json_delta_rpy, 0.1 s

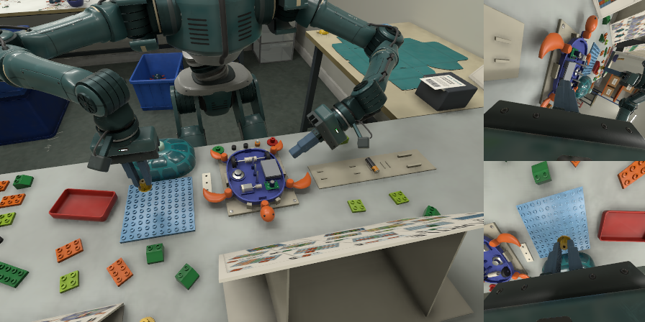R 454 -265 892, 1 1 -100, -12 -99 -1, 14. L 449 100 868, 3 -81 -58, 2 -58 81, 0. Base. Camera 874 -155 1316, -68 19 -71, 28 96 -2

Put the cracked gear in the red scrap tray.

{"right": {"position": {"x": -1.6, "y": -24.2, "z": -1.6}, "grip": 0.00}}
